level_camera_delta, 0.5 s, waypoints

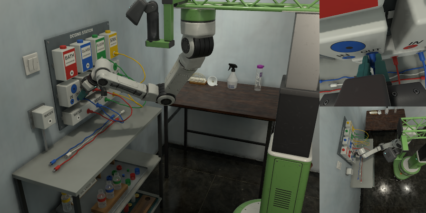R -417 622 1557, -60 75 27, 40 -1 92, 14. Base. Camera 842, -1 40 91, 100 2 0

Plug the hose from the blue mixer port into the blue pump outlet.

R486500506502499505486 B500500500
